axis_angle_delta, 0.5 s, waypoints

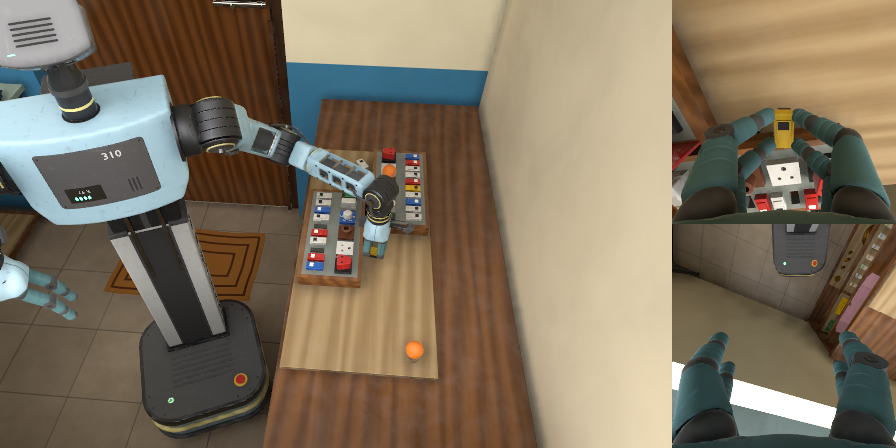R 380 -129 427, 0 0 -100, 0 100 0, 112, tips 19 -66 131, 19 66 131, -19 66 131, -19 -66 131. L 183 576 78, 0 1 -100, 85 -53 0, 15, tips 19 15 129, 19 -16 131, -19 -16 131, -19 15 130. Base. Camera 926 226 1132, -62 20 -76, 30 95 0

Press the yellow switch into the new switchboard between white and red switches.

right position: 0.0 0.0 0.0; rotation: 0.70 -0.71 0.01 0.1; index: 0.0 0.0 0.0; middle: 0.0 0.0 0.0
left position: -5.4 -3.6 4.4; rotation: 0.01 0.04 1.00 69.2; gripper: 0.0; thumb: 0.0 -2.8 -1.6; index: 0.0 4.3 -3.3; middle: 0.0 4.3 -3.3; ring: 0.0 -4.2 -3.0
